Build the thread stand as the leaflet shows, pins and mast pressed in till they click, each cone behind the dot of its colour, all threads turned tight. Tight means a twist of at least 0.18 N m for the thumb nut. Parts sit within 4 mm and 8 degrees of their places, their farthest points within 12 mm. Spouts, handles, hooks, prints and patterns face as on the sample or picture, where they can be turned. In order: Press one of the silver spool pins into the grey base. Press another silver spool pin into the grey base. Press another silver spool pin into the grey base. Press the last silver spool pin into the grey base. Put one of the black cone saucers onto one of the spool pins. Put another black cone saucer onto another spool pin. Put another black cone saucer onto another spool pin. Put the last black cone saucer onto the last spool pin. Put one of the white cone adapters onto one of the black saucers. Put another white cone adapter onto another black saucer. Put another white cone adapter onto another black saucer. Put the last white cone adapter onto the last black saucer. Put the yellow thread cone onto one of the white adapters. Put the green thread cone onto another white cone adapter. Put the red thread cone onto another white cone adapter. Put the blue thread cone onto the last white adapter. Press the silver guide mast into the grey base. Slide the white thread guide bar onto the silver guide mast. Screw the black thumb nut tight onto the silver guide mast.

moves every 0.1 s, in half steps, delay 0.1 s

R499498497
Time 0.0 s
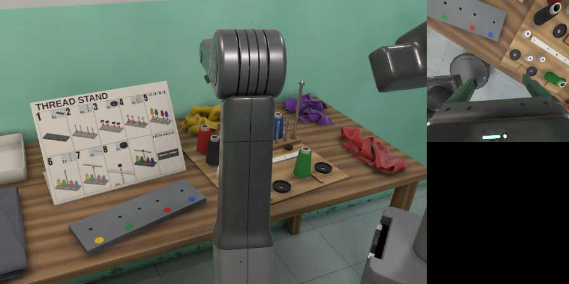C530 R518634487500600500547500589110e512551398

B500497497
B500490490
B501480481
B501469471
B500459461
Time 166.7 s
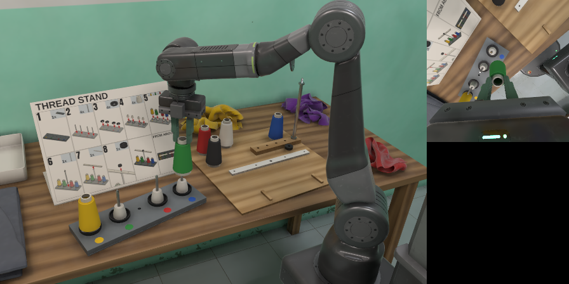C530 R479638492501600500596500474026e558552452

R403480456
R404486455
R406492456
R408504459
R418516462
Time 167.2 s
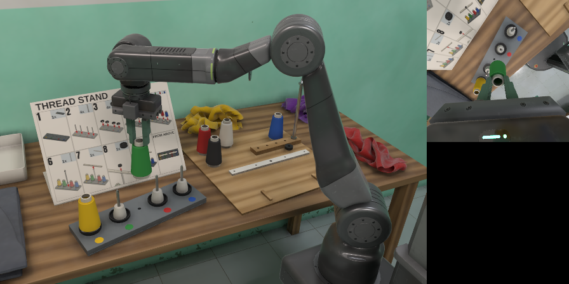C530 R453634480501600500596500474026e539560450

R445528475
R474528488
R493516496
hold
hold
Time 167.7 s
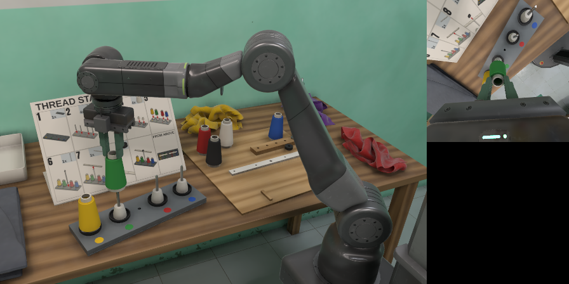C530 R440640474500600500596500474026e528567449

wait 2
R504498500
hold
R504496500
R504496500
hold
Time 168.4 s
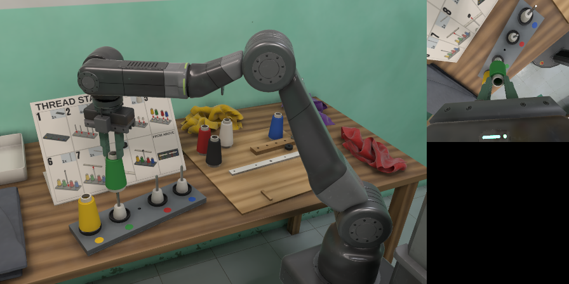C530 R440640474500600500596500474026e528567449

hold
R503508499
R501520498
R501530498
R502540501
R502558501
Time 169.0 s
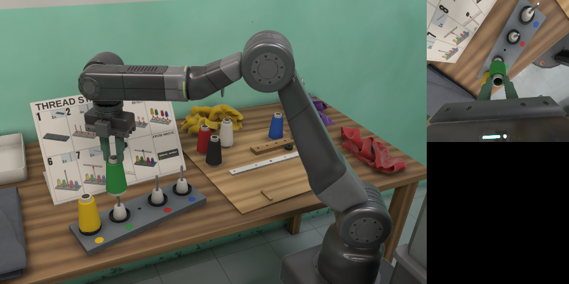C530 R440644474500600500596500474026e527567449

R503574499
R503568499
R503552499
R503534499
R503520499
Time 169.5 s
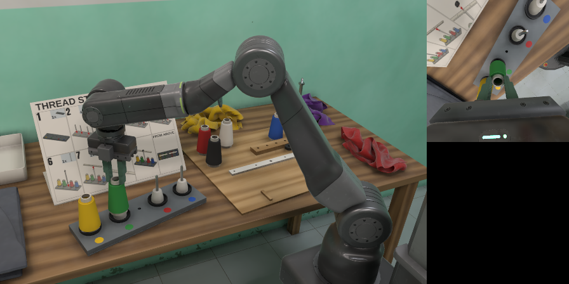C530 R440661474500600500596500474026e524570449

R502506501
hold
R503498499
hold
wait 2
R503498499500500500512
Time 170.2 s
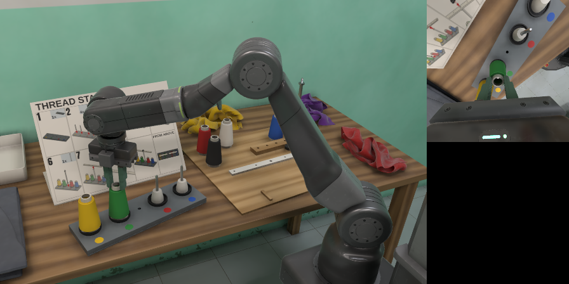C530 R440664474500600500596500474026e523571450

hold
hold
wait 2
R502498501
R503490504500500500504
R506478506
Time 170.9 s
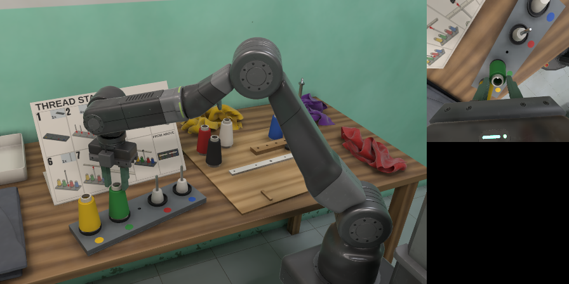C530 R440664474500600500596500474038e523571450

R518470526
R537472559
R551480582
R557488592
R559494593
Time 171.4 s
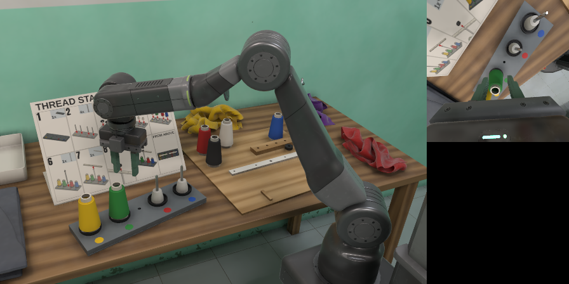C530 R445659483500600500596500474042e528567454

R559496593
R559496593
R559498593
R558500595
R558500595
